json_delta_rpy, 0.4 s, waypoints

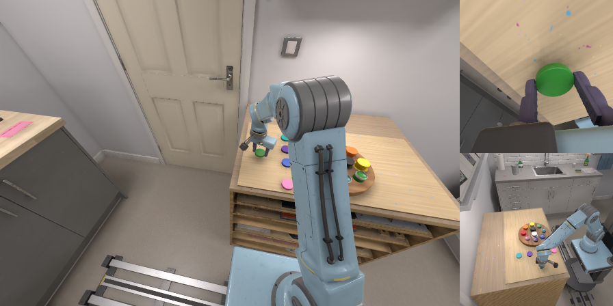R 555 178 48, 1 0 -100, -35 -94 0, 45. Base. Camera 19 199 582, 67 12 -73, 18 -98 0

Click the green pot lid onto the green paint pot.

{"arm": {"position": {"x": -25.4, "y": -141.6, "z": 33.9}, "rotation": {"roll": 0.0, "pitch": 0.1, "yaw": 0.0}, "grip": 0.50}, "base": {"forward": 0.0, "left": -0.1, "turn_left": 0.0}}
